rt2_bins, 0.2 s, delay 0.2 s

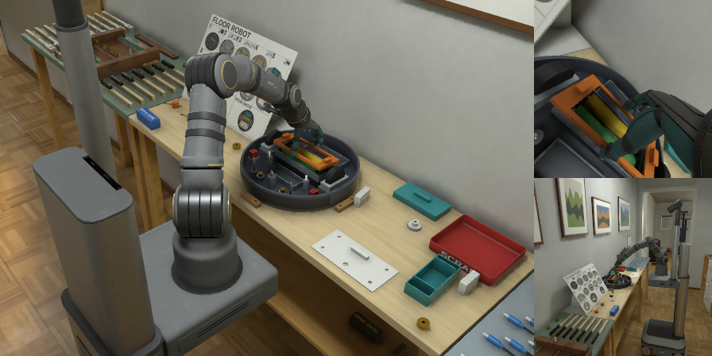R 534 198 82, -9 -2 -100, 100 0 -9, 71, tips 12 -2 105, 17 82 105, 4 83 105. Base. Camera -392 -712 922, 53 61 -59, 76 -65 1

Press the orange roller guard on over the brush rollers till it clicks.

0 129 129 124 128 128 128 75 128 128 128 128 128 128 128 128 128 128 128 128
